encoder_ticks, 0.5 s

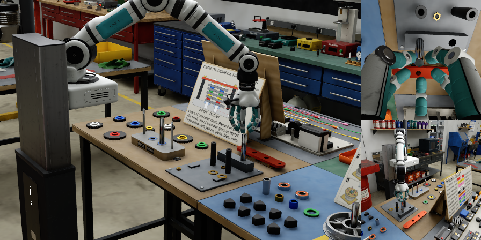R joints 41 48 81 0 52 -79, 537 -408 169, -1 1 -100, 78 62 0, 34, tips 0 -25 147, 23 -8 147, 14 20 147, -14 20 147, -24 -8 147. Torso joints 839. Base. Camera -803 -1834 817, 56 77 -31, 81 -59 2
2510,2594,2968,2047,2635,1150,34,0,-25,147,23,-8,147,14,20,147,-14,20,147,-24,-8,147,839,0,0,2048

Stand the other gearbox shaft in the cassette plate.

2512,2598,2961,2048,2634,1142,34,0,-25,147,24,-8,147,14,20,147,-14,20,147,-24,-8,147,839,0,0,2048
